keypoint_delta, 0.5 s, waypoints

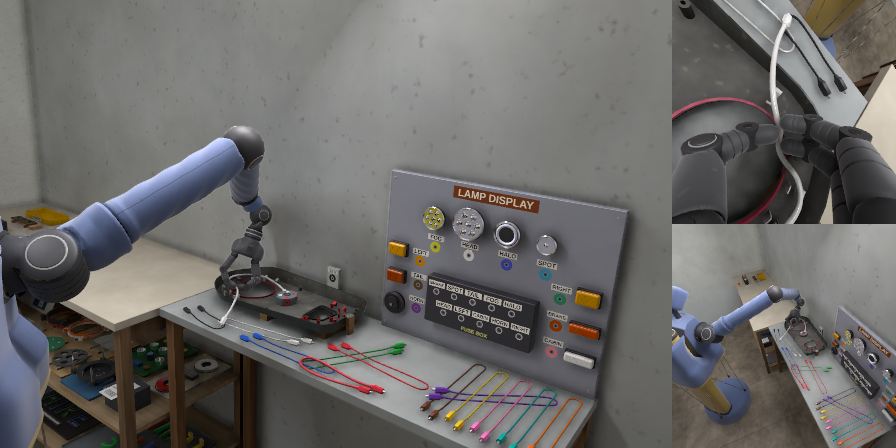R -311 783 1891, -29 87 -40, -95 -32 -2, 0, tips 0 -17 160, 15 4 161, -15 6 161. Base. Camera 832, 1 28 96, 100 -4 0

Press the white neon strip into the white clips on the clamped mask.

R509490485502506514493502513t500505497i500497499m500498499 B500500500
